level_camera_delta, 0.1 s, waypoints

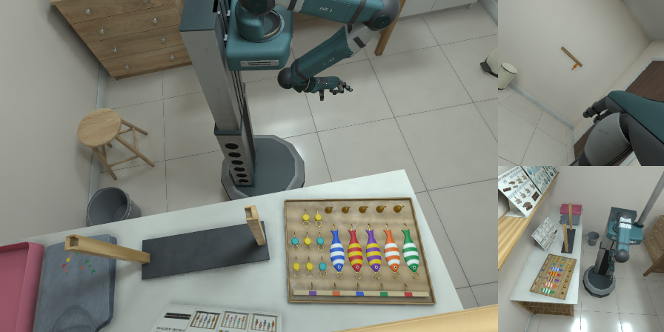R 259 952 720, 48 88 1, 88 -48 -6, 72, tips 15 -12 123, 16 105 124, 6 44 75. Base. Camera 1908, -9 91 40, 99 10 0

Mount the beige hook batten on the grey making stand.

R500529500500500500499t500500500i500500500m500500500 B500500500
